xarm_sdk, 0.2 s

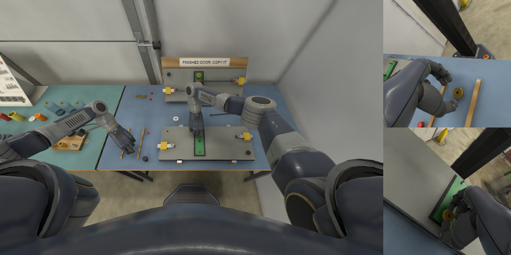R 447 -38 42, 0 0 -100, -99 -10 0, 8, tips 17 30 105, 18 63 107, 6 43 72, -10 40 64, -21 40 58. L 347 336 45, 0 0 -100, 71 71 0, 37, tips 15 -21 124, 24 -73 125, 7 -73 125, -10 -40 66, -21 -39 60. Base. Head 0 60. Camera 100 2 691, 50 0 -87, 0 -100 0
right.set_servo_cartesian([446.8, -38.4, 41.8, 180.0, -0.1, -84.0])
right.set_gripper_position(73)
right.move_thumb(17.1, 30.0, 105.3)
right.move_index(17.7, 63.4, 107.5)
right.move_middle(6.2, 43.1, 72.0)
right.move_ring(-9.7, 39.9, 64.0)
right.move_little(-21.0, 39.6, 57.6)
left.set_servo_cartesian([346.6, 335.8, 45.4, 179.9, 0.0, 134.8])
left.set_gripper_position(330)
left.move_thumb(14.9, -20.8, 124.2)
left.move_index(23.5, -73.0, 125.2)
left.move_middle(6.6, -73.2, 125.1)
left.move_ring(-9.8, -40.2, 65.6)
left.move_little(-21.4, -39.2, 59.5)
base.move(0.0, 0.0, 0.0)
head.move(0.0, 60.1)

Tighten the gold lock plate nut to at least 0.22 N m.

right.set_servo_cartesian([447.8, -38.3, 42.1, 179.9, 0.1, -98.2])
right.set_gripper_position(0)
right.move_thumb(18.7, 43.0, 100.1)
right.move_index(20.5, 48.9, 100.0)
right.move_middle(6.2, 43.1, 69.1)
right.move_ring(-9.8, 39.9, 61.1)
right.move_little(-20.7, 39.5, 56.4)
left.set_servo_cartesian([347.0, 335.7, 45.4, 179.9, 0.0, 134.8])
left.set_gripper_position(328)
left.move_thumb(15.0, -20.5, 124.2)
left.move_index(23.5, -73.3, 125.1)
left.move_middle(6.6, -73.1, 125.8)
left.move_ring(-9.8, -40.3, 65.8)
left.move_little(-20.8, -39.2, 59.1)
base.move(0.2, 0.1, 0.0)
head.move(0.1, 60.0)
